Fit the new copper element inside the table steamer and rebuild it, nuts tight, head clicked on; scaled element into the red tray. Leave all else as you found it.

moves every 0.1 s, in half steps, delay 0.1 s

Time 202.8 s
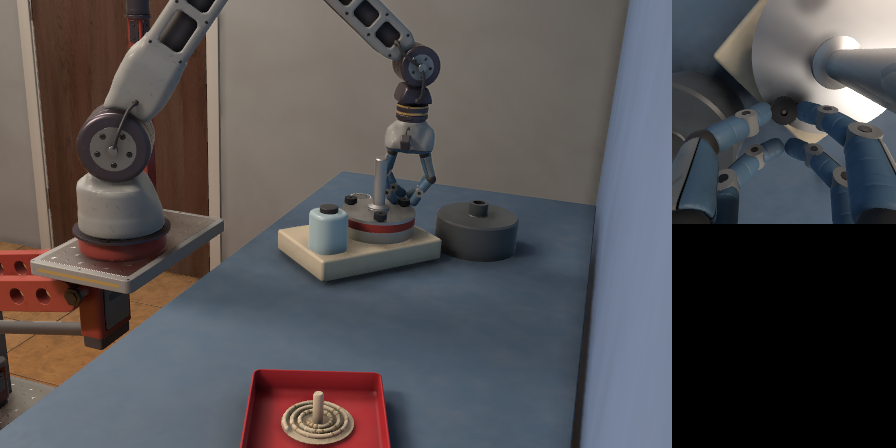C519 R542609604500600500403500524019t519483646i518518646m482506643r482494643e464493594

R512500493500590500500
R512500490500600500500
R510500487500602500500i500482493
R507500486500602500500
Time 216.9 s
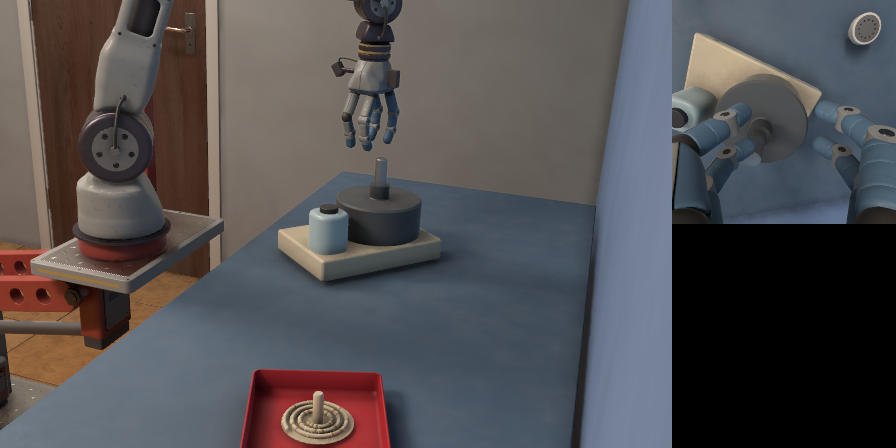C519 R522583610500600500556500583056t518464646i518536646m482536646r482464646e438481592

R487540607
R495540608
R505542607
R511546605
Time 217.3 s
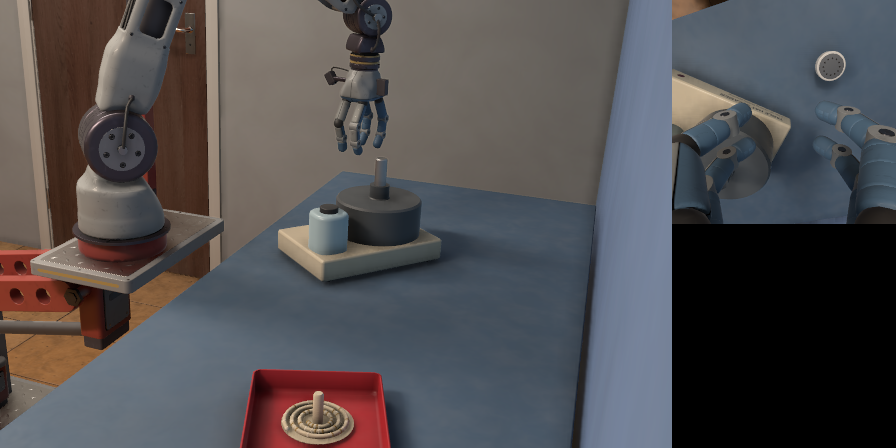C519 R520591632500600500556500583056t518464646i518536646m482536646r482464646e442483600

R514562592500500500500
R511578574
R508592548
R504592527
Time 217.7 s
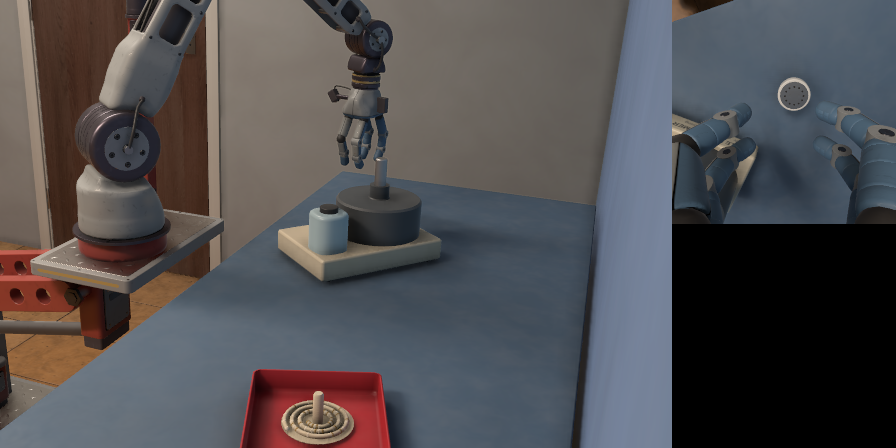C519 R522605650500600499557501582056t518464646i518536646m482536646r482464646e452489611

R503574513
R501548504
R500522500
hold
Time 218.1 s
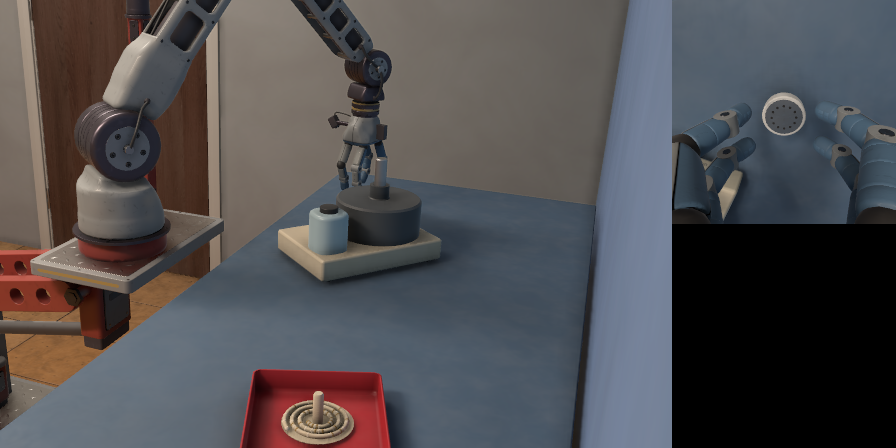C519 R523619652500600500556500583056t518464646i518536646m482536646r482464646e460495617

R500500500
hold
R500502500
R500508500
R500518500
R500528500
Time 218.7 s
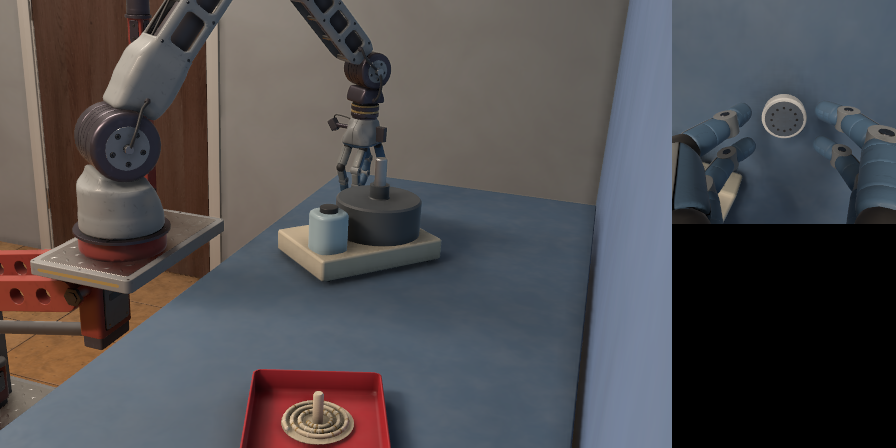C519 R523619652500600500556500583056t518464646i518536646m482536646r482464646e460495617

R500534500
R500532500
R500524500
hold
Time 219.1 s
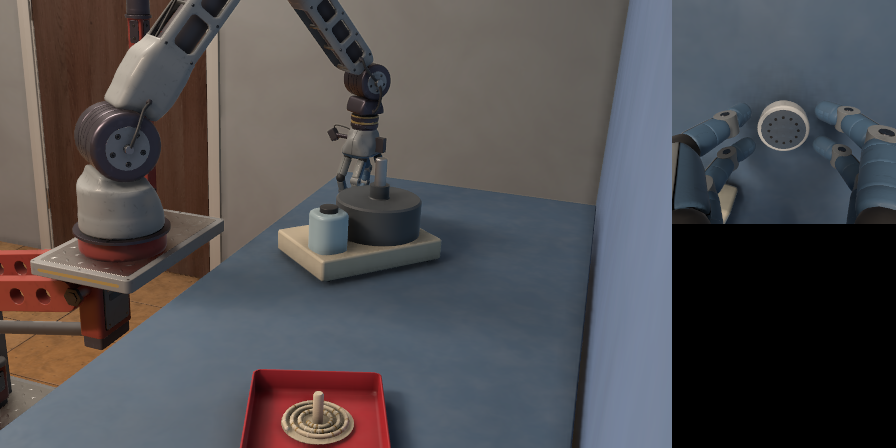C519 R523626652500600500556500583056t518464646i518536646m482536646r482464646e463498619

R500504500
hold
hold
Rt500503500i500497500m500497500r500503500
Rt500507500i500493500m500493500r500507500
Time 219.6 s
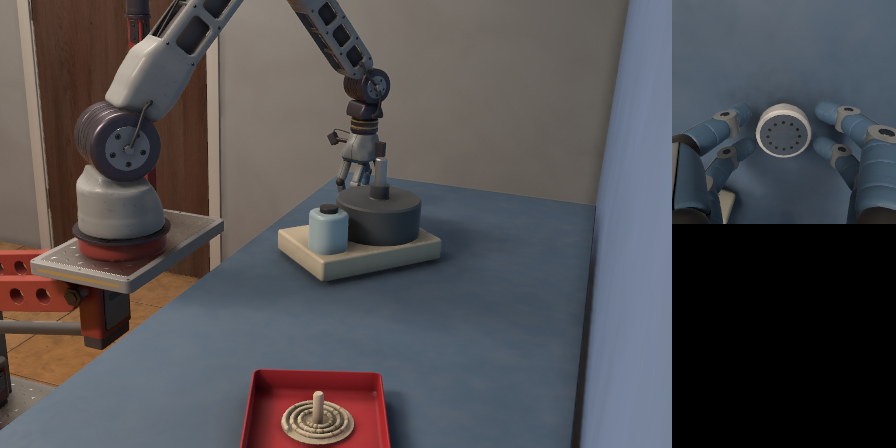C519 R523627652500600500556500583056t518464646i518536646m482536646r482464646e464498619

Rt500510500i500490500m500490500r500510500
Rt500511500i500489500m500489500r500511500
Rt500511500i500488500m500488500r500512500
Rt500511500i500488500m500488500r500512500
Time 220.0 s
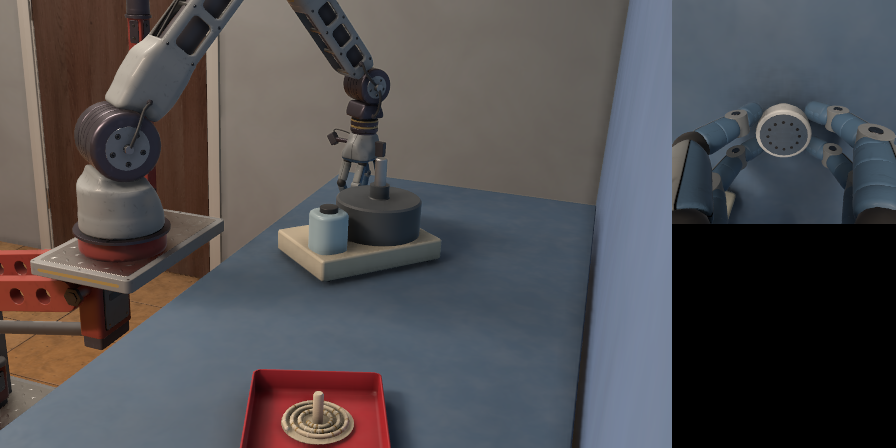C519 R523627652500600500556500583034t518475647i518525647m482526647r482474647e464498619

Rt500506498i500492497m500491497r500508497
Rt500518492i500474488m500473488r500526489
Rt500529485i500459476m500457476r500541477
Rt500532483i500456474m500455473r500545474
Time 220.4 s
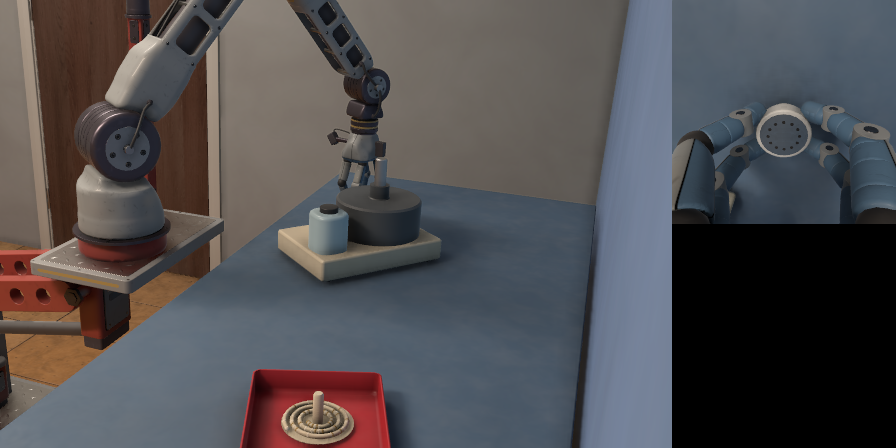C519 R523627652500600500556500583029t519478646i518522646m482523646r482476646e464498619

R500494500m500456474
R500484500t499530484
R500464500
R500442500
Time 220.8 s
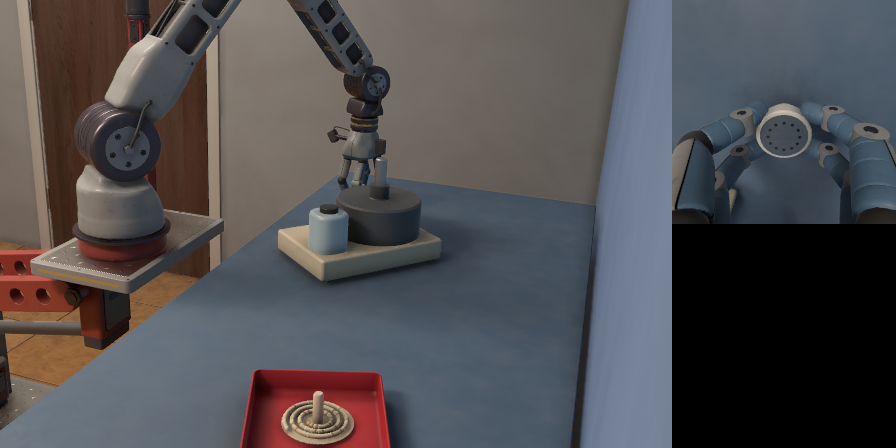C519 R523625652500600500556500583027t520479645i518522646m482523646r482477646e463498619

R501420492
R503404482
R503398466
R504404448
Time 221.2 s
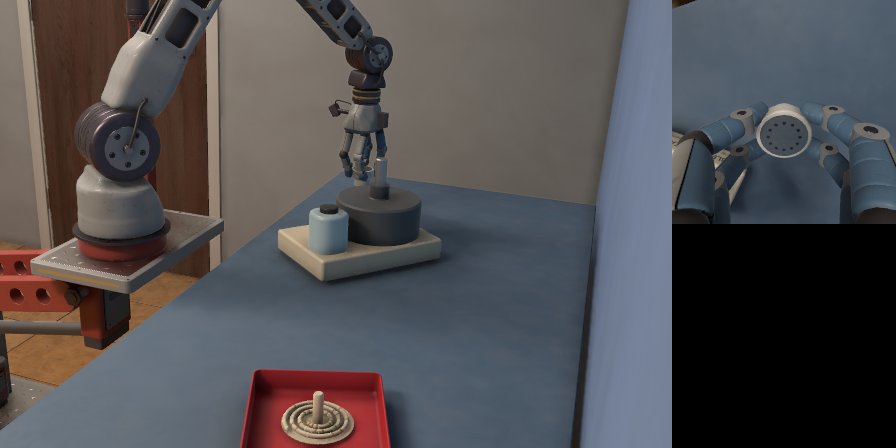C519 R523608650500600500557500582027t520479645i518522646m482523646r482477646e456492614

R506416428
R507430414
R508440406
R508448403
